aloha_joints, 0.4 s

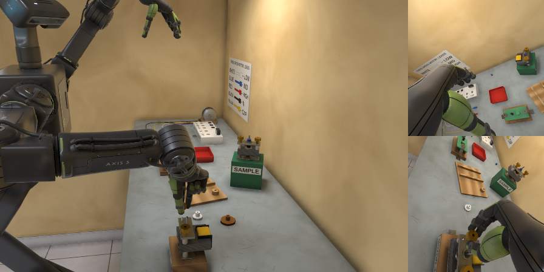R joints 58 92 -61 99 124 -65 -60, 387 -415 134, 1 3 -100, 50 87 3, 13, tips 15 31 124, 24 61 126, 6 57 125, -10 42 56, -22 42 51. L joints 143 19 -89 80 102 -103 68, 424 56 515, 0 0 -100, -99 -14 0, 96, tips 15 12 123, 21 -106 124, 4 -106 125, -13 -107 122, -28 -104 102. Torso joints 429. Base. Camera 233 -1060 530, 28 91 -32, 96 -29 2
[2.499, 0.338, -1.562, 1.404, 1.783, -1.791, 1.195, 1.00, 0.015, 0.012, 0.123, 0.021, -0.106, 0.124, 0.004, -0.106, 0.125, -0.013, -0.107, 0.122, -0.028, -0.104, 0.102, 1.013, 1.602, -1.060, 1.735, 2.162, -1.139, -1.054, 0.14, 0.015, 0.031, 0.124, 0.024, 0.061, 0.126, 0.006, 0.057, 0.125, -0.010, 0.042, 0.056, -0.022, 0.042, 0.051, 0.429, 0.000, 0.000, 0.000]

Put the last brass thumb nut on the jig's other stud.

[2.500, 0.338, -1.562, 1.405, 1.784, -1.791, 1.196, 1.00, 0.015, 0.012, 0.123, 0.021, -0.106, 0.124, 0.004, -0.106, 0.125, -0.013, -0.107, 0.122, -0.028, -0.104, 0.102, 1.001, 1.593, -1.070, 1.706, 2.194, -1.137, -1.085, 0.00, 0.016, 0.039, 0.122, 0.023, 0.056, 0.125, 0.006, 0.054, 0.124, -0.010, 0.043, 0.056, -0.022, 0.042, 0.051, 0.429, 0.000, 0.000, 0.000]
